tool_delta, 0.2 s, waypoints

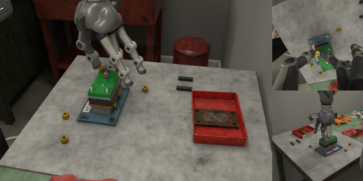R -102 407 661, -1 100 0, 85 0 -53, 12, tips 0 -19 175, 30 105 171, 0 16 177, -30 104 172. Base. Camera 512, -2 60 80, 100 3 0

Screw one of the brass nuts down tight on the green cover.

R500500498499500507499t500499500i500505497m500501500r500505497 B500500500
